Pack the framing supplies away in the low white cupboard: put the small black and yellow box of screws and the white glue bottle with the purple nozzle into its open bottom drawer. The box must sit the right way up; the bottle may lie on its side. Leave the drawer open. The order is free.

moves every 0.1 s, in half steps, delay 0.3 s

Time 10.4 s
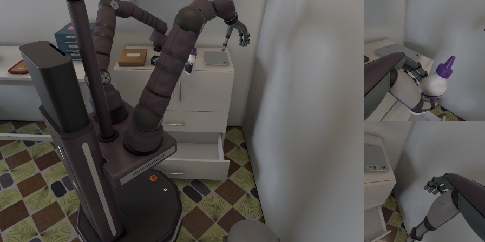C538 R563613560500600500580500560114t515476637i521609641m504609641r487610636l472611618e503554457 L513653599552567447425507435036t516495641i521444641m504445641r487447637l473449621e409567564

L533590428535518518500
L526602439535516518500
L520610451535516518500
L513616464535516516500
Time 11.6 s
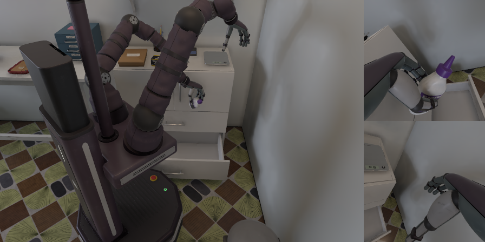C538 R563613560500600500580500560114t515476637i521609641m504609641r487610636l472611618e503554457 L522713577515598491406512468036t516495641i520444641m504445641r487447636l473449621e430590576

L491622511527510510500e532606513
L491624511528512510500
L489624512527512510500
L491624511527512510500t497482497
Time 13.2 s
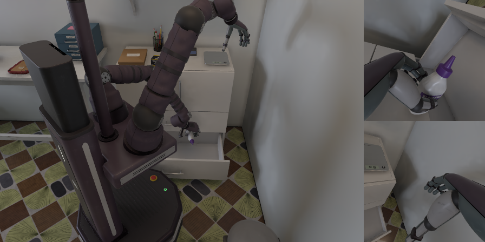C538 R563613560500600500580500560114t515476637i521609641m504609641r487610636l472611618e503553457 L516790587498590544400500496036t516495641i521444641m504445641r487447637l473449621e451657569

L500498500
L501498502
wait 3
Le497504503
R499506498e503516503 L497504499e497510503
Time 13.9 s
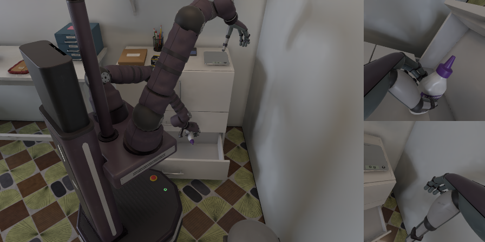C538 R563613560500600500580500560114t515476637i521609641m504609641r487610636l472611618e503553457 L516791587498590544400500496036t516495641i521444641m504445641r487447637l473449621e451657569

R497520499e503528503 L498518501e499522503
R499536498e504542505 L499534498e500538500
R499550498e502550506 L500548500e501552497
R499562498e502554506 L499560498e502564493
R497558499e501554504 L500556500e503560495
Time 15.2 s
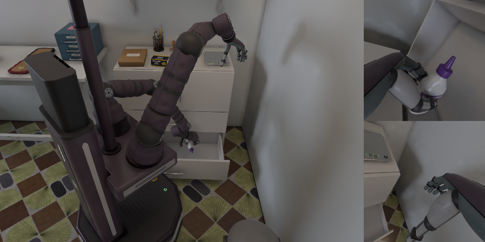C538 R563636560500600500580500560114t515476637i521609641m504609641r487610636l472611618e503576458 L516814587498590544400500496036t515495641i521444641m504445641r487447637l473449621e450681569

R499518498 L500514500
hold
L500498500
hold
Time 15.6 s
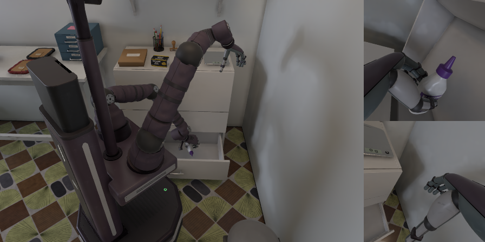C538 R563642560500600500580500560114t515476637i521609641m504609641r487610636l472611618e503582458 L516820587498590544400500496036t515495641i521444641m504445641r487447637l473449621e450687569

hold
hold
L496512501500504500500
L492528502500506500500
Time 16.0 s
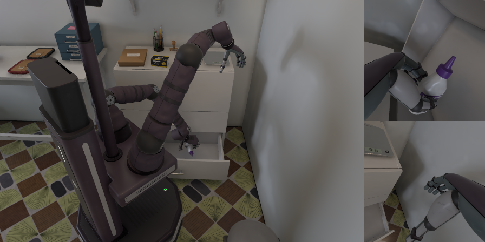C538 R563643560500600500580500560114t515476637i521609641m504609641r487610636l472611618e503584458 L516820587498590544400500496036t515495641i521444641m504445641r487447637l473449621e450688570

L485552507501512502500
L482564510502514499500
L482564510502514499500
L484554509500512500500t497483497
L489540506500510500500
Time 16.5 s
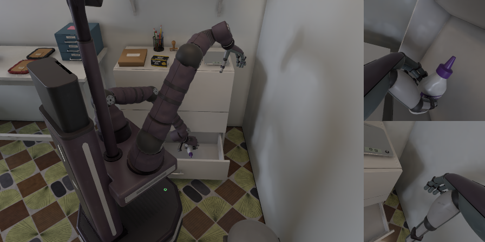C538 R563643560500600500580500560114t515476637i521609641m504609641r487610636l472611618e503584458 L515825588500590544400500500036t515495641i521444641m504445641r487447637l473449621e449692569

L491530505500508500500
L494518502
L497508503
L497504499
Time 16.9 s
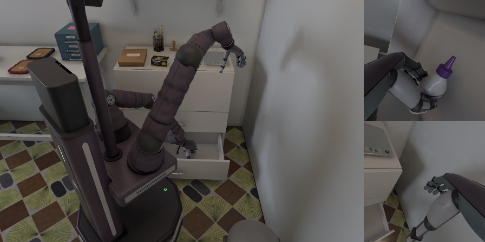C538 R563643560500600500580500560114t515476637i521609641m504609641r487610636l472611618e503584458 L512836590503590544400499508036t515495641i521444641m504445641r487446637l473449621e446702565

R499498498
hold
hold
Lt499491500i499506498m500504499r500502499
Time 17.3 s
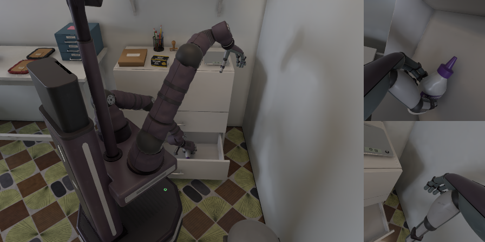C538 R563643560500600500580500560114t515476637i521609641m504609641r487610636l472611618e503584458 L512839590504590544401500510036t515495641i521444641m504445641r487447636l473449621e445705564

L497502499t501500500i500501500m500501500r500501500
L497500499t500502500i500498500m500498500r500498500l500498500
Lt500503500i500495500m500495500r500495500l500495500
L497498499t500507499i500486499m500487499r500487500l500489500
L500494500t500517498i500472499m500473499r501473500l500465500
Lt500520498i500466499m500469500r501468501l500458500
L500494500t500519497i500463499m500468501r500464500l500457497
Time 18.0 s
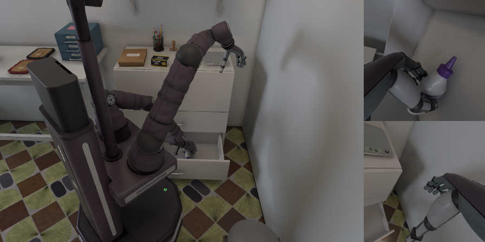C538 R563643560500600500580500560114t515476637i521609641m504609641r487610636l472611618e503584458 L512839590504590544401499510043t515499641i521440641m504441641r487443636l473445621e445705564

L499494498t500510498m500476500r500477500
L501490496500496500500t500505499m500483500r500482498l499490497
L504476494500492500500m500492499l500498499e502482512
L506458492500490500500e506464519
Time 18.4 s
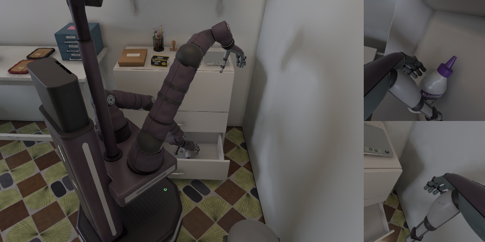C538 R563643560500600500580500560114t515476637i521609641m504609641r487610636l472611618e503584458 L512838590504590544400500510107t515522638i521397641m504403641r488402637l472393620e445704564

L508434491502484499500
L510416486500480500500
L511396484500474500500
L511378482500472500500
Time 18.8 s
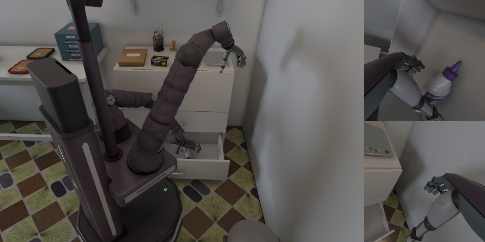C538 R563643560500600500580500560114t515476637i521609641m504609641r487610636l472611618e503584458 L512833589502590544400500505114t515525637i521391640m504391640r488390636l472389618e445701566

L509368482500470500500e517390526
L505364484500470500500e509390522
L500366487500472500500e504390518
L498364488502474499500e502390512
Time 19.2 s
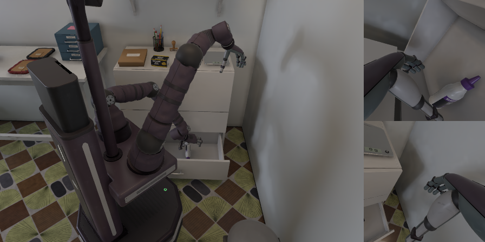C538 R563643560500600500580500560114t515476637i521609641m504609641r487610636l472611618e503584458 L514814587496590544401501489114t515525637i521391640m504391640r488390636l472389618e449685571

L493364492502474499500e496394508
L489364493502476499500e487394506
L488364496502476499500e480398504
L486364496501476497500
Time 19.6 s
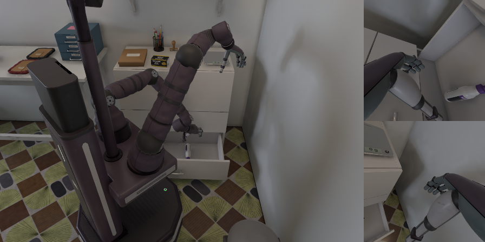C538 R563643560500600500580500560114t515476637i521609641m504609641r487610636l472611618e503584458 L514790584490590543404502472114t515525637i521391640m504391640r488390636l472389618e450665575

L486364496501476497500
L484364497501476497500
L486364496501476497500e470404485
L486364496503476497500e465410484
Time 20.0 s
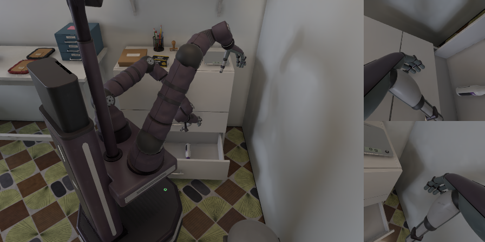C538 R563643560500600500580500560114t515476637i521609641m504609641r487610636l472611618e503584458 L511765583485589542409504458114t515525637i521391640m504391640r488390636l472389618e446646576

L486364496503476497500e462412481
L486364496502476499500e461414477
L487364498502476499500
L487364498501476497500
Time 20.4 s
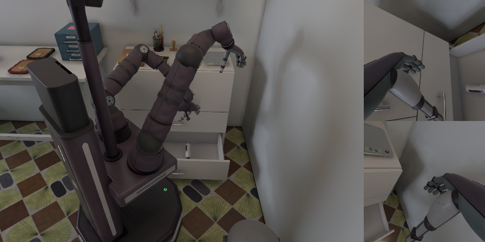C538 R563643560500600500580500560114t515476637i521609641m504609641r487610636l472611618e503584458 L508741583481589541417507445114t515525637i521391640m504391640r488390636l472389618e441628574

L486362496501478497500
L486364496501478497500e453430467
L485364499501476497500e451438467
L482366504501476497500e451444466
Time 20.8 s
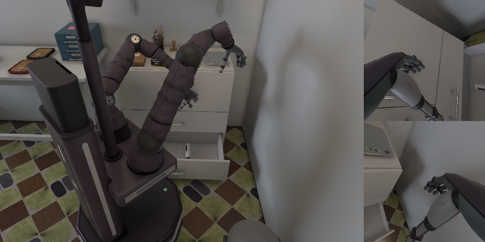C538 R563643560500600500580500560114t515476637i521609641m504609641r487610636l472611618e503584458 L505717582476589538426509434114t515525637i521391640m504391640r488390636l472389618e433612569

L477366512501476496500e446446465
L471368520501476496500
L464372533499474496500
L457380543496474495500
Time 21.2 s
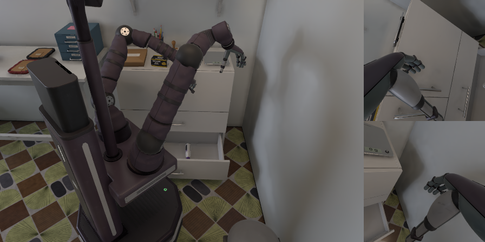C538 R563643560500600500580500560114t515476637i521609641m504609641r487610636l472611618e503584458 L502690583473590535437511423114t515525637i521391640m504391640r488390636l472389618e422597561

L449388557494476496500
L443398569494476494500
L436412582492478494500
L431426592491478492500
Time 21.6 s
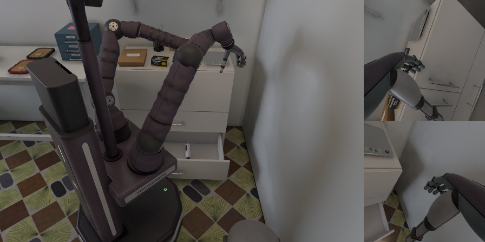C538 R563643560500600500580500560114t515476637i521609641m504609641r487610636l472611618e503584458 L495670588471591530449512415114t515525637i521391640m504391640r488390636l472389618e413590556

L427440600489480493500
L425452605489482493500
L426464608489484493500
L426472608491484492500
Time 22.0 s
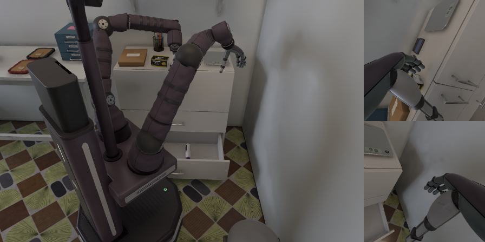C538 R563643560500600500580500560114t515476637i521609641m504609641r487610636l472611618e503584458 L484655603471593521462509408114t515525637i521391640m504391640r488390636l472389618e402586551

L432480600491486492500
L440484587492488494500
L451488569494492496500
L464490552497494497500
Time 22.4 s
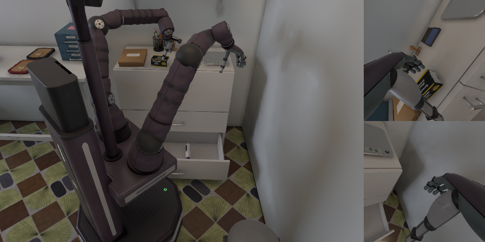C538 R563643560500600500580500560114t515476637i521609641m504609641r487610636l472611618e503584458 L471649622474596511472504404114t515525637i521391640m504391640r488390636l472389618e396585551

L480494530e493512517
Le496510512
L498498501500500500500
hold
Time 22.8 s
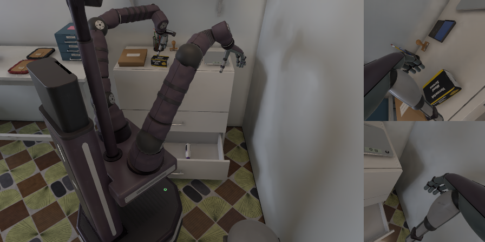C538 R563643560500600500580500560114t515476637i521609641m504609641r487610636l472611618e503584458 L463647635476597506477500403114t515525637i521391640m504391640r488390636l472389618e393588554

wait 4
L501496496
hold
hold
hold
L497518497t500495502i500506500m500505500r500506500l500504502
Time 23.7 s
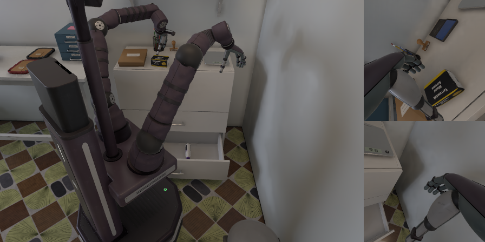C538 R563643560500600500580500560114t515476637i521609641m504609641r487610636l472611618e503584458 L462647635476597506478500403114t515525637i521391640m504391640r488390636l472389618e393589555

L496540499
L494566500t500495502i500506500m500505500r500506500
L492580501t500495501i500506500m500505500r500506500l500507501
L494576500t500495500i500506500m500505500r500506500
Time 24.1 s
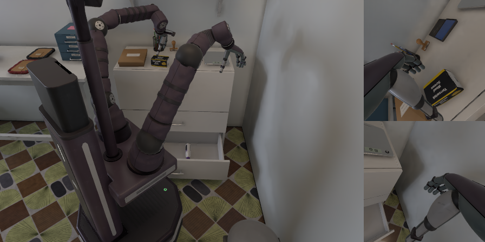C538 R563643560500600500580500560114t515476637i521609641m504609641r487610636l472611618e503584458 L462649635476597506478500403113t515522638i521395640m504394640r488393636l472391619e393589555

L494562500499498498500t500496500i500506500m500505500r500506500l500505500
L497542499t500496500i500506501m500505500r500506500l500504500
L497526499t500494500i500506500m500505500r500506500l500504500
L499512498i500506500m500505500r500505500l500504500
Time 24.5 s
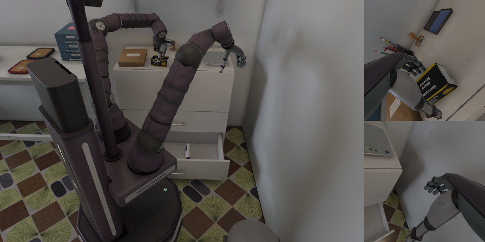C538 R563643560500600500580500560114t515476637i521609641m504609641r487610636l472611618e503584458 L461663636476597505478500403099t515515640i521402640m504400640r488401635l472399621e392590557

Lt500496500i500505500m500505500r499505500l500504500
Lt500495500i500501500m500505500r499505500l500504500
Lt500495500m500505500r500505500l500504500
Lt500496500m500505500r500500501l500504500
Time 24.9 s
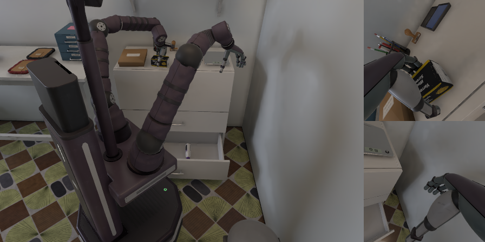C538 R563643560500600500580500560114t515476637i521609641m504609641r487610636l472611618e503584458 L461668636477597505478500402086t515509640i521409640m504406640r488408635l472404621e393591558

Lt500495500m501500500r500499500l500504500
Lt500495500m500499500l500504500
Ll500504500
Lt500496500l500499500
Ll500499500
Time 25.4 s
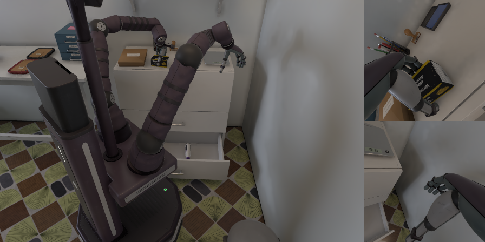C538 R563643560500600500580500560114t515476637i521609641m504609641r487610636l472611618e503584458 L461668636477597505478500402077t515502640i521410640m504410640r487410636l472411621e393591558

hold
Lt500498500
hold
L501496496
L499486490t500499500i500503500m500502500r500501500
L500472481t500486500i500510500m500505500r500502500
L498454469t501473497i499517499m500509499r500504500l500501500
L500440460t501470496i499518498m500509498r500505500
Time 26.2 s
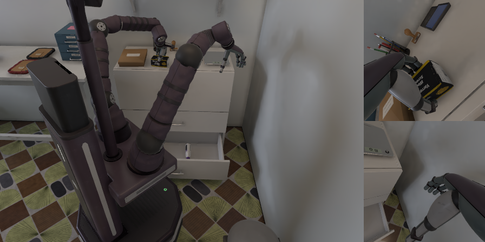C538 R563643560500600500580500560114t515476637i521609641m504609641r487610636l472611618e503584458 L461668636477597505478500402072t515496640i521409640m504410640r487410636l472411621e393591558

R499498496 L499432458t501470495i499519498m500510498l500502500
L500432460r501505500
L500454473
L499474485t500471495l500502500
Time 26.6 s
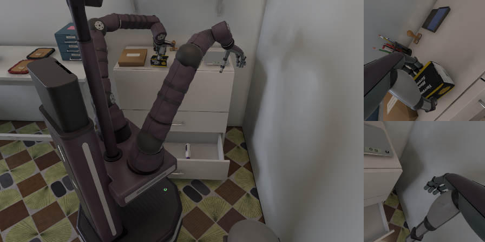C538 R563643560500600500580500560114t515476637i521609641m504609641r487610636l472611618e503584458 L460660630477597505478500402066t516493640i521412641m504411640r487412636l472412621e391587552

hold
hold
hold
hold
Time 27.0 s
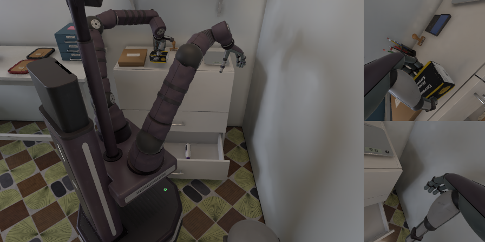C538 R563643560500600500580500560114t515476637i521609641m504609641r487610636l472611618e503584458 L460654626477597505478500402066t517493640i521412641m504412640r488412636l472413621e390585549

hold
hold
L499494498
Lt499471496l500501500
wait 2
L500498481
L501502460502498499500
L504508434
L506512416501496497500t498470495m501510499
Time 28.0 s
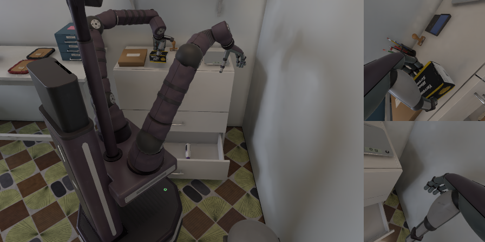C538 R563643560500600500580500560114t515476637i521609641m504609641r487610636l472611618e503584458 L460654626477597505478500402066t516493640i521412641m504412640r488412636l472415621e390585549

L507522399501496497500
L505530387501496497500
L506542382501496497500
L505552387501496497500
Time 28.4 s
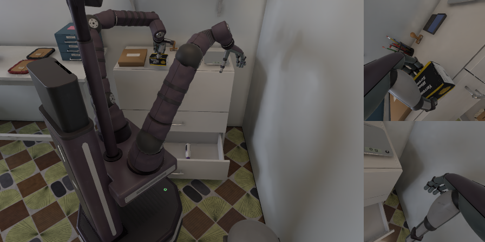C538 R563643560500600500580500560114t515476637i521609641m504609641r487610636l472611618e503584458 L461656617477597505480501402066t516493640i521412641m504412641r488412636l472415621e389582544

L504568398499496498500
L503580406499496498500
L502594422
L500602435500498500500
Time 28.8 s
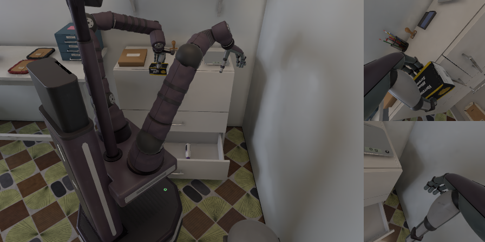C538 R563643560500600500580500560114t515476637i521609641m504609641r487610636l472611618e503584458 L462665594479598506482502402066t515493640i521412641m504412641r488412636l472415621e388578535

L498610450
L496616461t501470495e546546588
L496618474
L497620484
